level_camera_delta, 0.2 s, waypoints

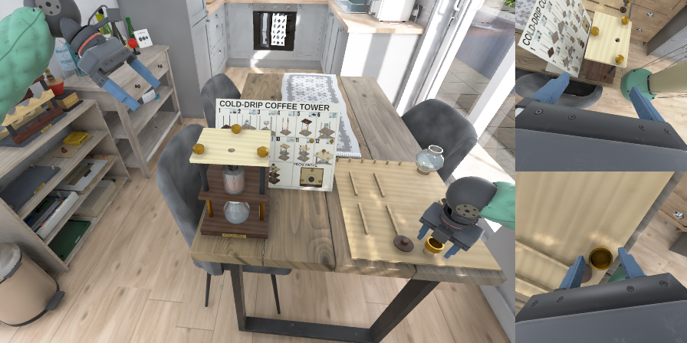R 475 595 385, 13 99 10, 61 0 -79, 60. L -264 251 569, 64 77 -5, -8 0 -100, 110. Base. Camera 648, 0 66 75, 100 0 0

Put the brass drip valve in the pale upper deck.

R500500500501500499473 L500500500 B500500500
